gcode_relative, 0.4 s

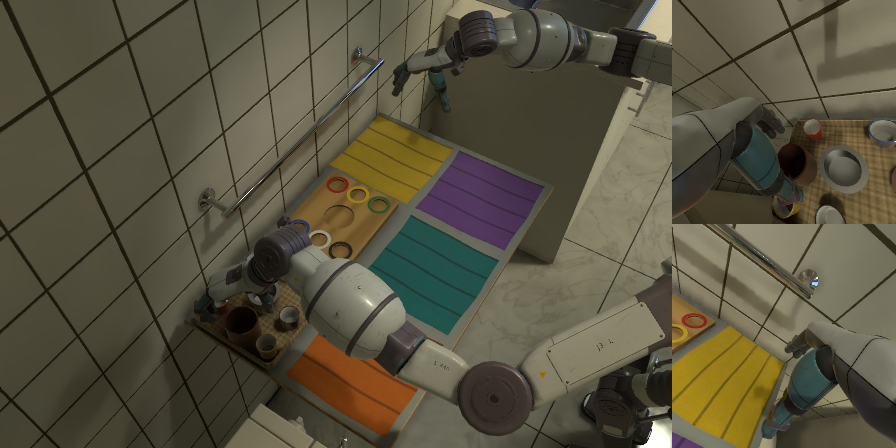R 833 -160 166, 0 0 -100, 100 0 0, 119, tips 21 -14 152, 30 130 154, 6 130 155. L 884 578 107, -1 -1 -100, -82 -58 1, 100, tips 22 3 153, 30 -118 155, 6 -118 154. Base. Camera 310 1066 1278, 35 -52 -78, -85 -52 -2

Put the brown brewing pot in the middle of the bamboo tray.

T2 G91 G1 X0.0 Y1.4 Z-3.3 A0.0 B0.0 C0.0 S100.4
